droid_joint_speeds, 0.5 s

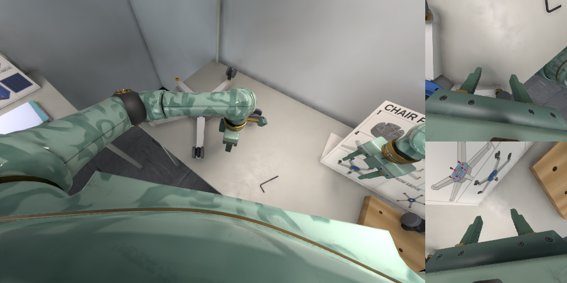R joints 36 82 -53 107 101 -86 108, 360 -459 126, -1 0 -100, -85 -52 0, 62. L joints 64 12 -82 99 99 -117 -150, 379 -7 127, 0 0 -100, -100 5 0, 62. Torso joints 380. Base. Camera 114 11 617, 45 9 -89, 19 -98 0

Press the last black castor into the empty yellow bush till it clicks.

[0.00, 0.00, 0.00, 0.00, 0.00, 0.00, 0.00, 0.43, 0.00, 0.00, 0.00, 0.00, 0.00, 0.00, 0.00, 0.43, 0.000, -0.136, -0.087, -0.357]
